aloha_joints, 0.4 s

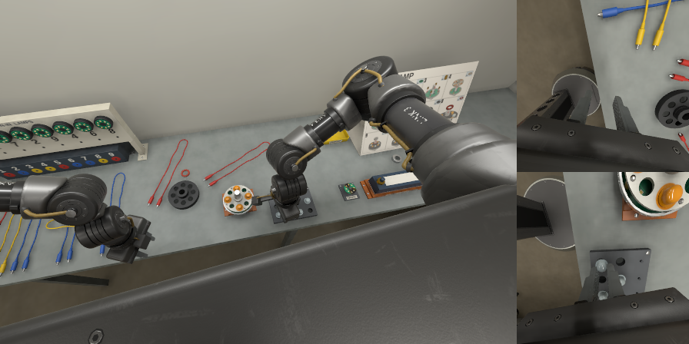R joints 74 18 -124 116 -60 -30 -92, 335 -158 839, 0 0 -100, 99 11 0, 16. L joints 79 38 -126 125 -57 -31 54, 329 270 872, 0 0 -100, 89 -45 0, 38. Torso joints 864. Base. Head -15 60. Camera 115 -17 1543, 48 -13 -87, -26 -97 0
[1.376, 0.670, -2.199, 2.184, -1.000, -0.535, 0.938, 0.35, 1.295, 0.308, -2.173, 2.017, -1.041, -0.522, -1.604, 0.14, 0.864, 0.000, 0.000, 0.000, -0.263, 1.046]

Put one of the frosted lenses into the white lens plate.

[1.374, 0.670, -2.199, 2.180, -0.997, -0.535, 0.933, 0.35, 1.401, 0.274, -2.148, 2.067, -1.081, -0.432, -1.645, 0.11, 0.865, 0.000, 0.000, 0.000, -0.262, 1.046]
